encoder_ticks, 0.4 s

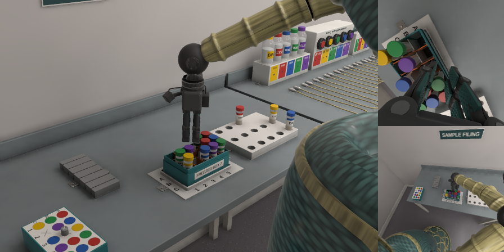R joints 130 24 45 104 -56 -61 -2, 722 -70 106, 0 0 -100, 85 -53 -1, 27. Torso joints 558. Base. Camera -213 491 669, 77 -46 -44, -50 -87 3
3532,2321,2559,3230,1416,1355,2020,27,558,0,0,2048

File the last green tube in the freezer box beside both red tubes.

3532,2322,2558,3231,1416,1355,2020,39,558,0,0,2048
